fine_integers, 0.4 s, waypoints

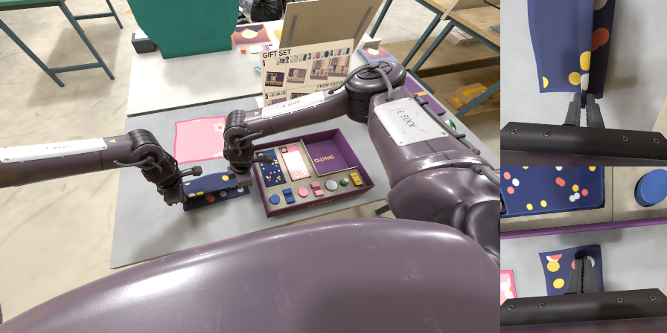R 416 -62 52, 0 0 -100, -100 1 0, 2. L 413 159 51, -1 1 -100, -100 0 1, 8. Base. Head -14 60. Camera 121 -15 692, 48 -12 -87, -24 -97 0
41561,-6177,5234,22142,-22256,4,183,41260,15914,5123,-22165,22239,154,817,0,0,0,-2460,10479

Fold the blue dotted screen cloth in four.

42782,-6202,4327,22142,-22257,40,0,42384,16015,4314,-22152,22234,151,479,0,-7,1,-2469,10476
